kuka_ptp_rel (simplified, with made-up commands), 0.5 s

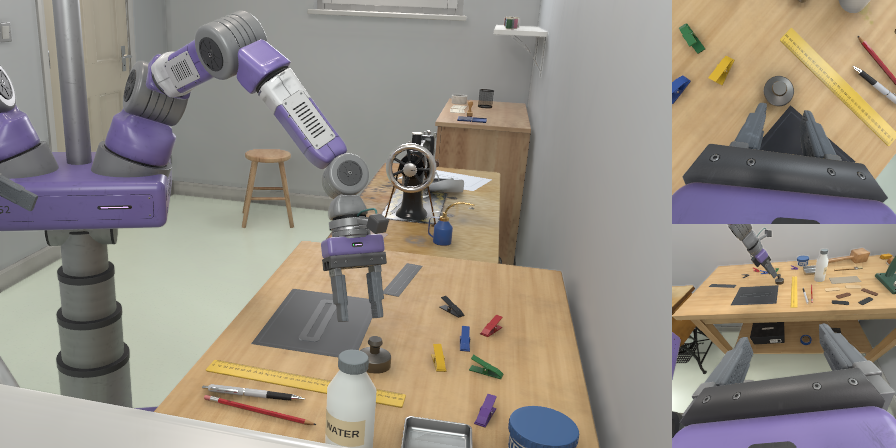R joints 6 30 -8 138 92 50 1, 384 -39 1057, 33 86 -40, 94 -31 10, 94. L joints 15 55 -42 80 70 31 94, 532 508 912, 46 5 -89, 11 -99 0, 48. Torso joints 311. Camera 1486 264 1389, -93 19 -32, 19 98 4

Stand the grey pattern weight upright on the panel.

R: PTP_REL {A1 0.01, A2 -0.06, A3 0.00, A4 0.09, A5 0.03, A6 0.00, A7 -0.08}
L: PTP_REL {A1 -2.78, A2 7.80, A3 -6.56, A4 -10.78, A5 -1.93, A6 -0.65, A7 23.39}
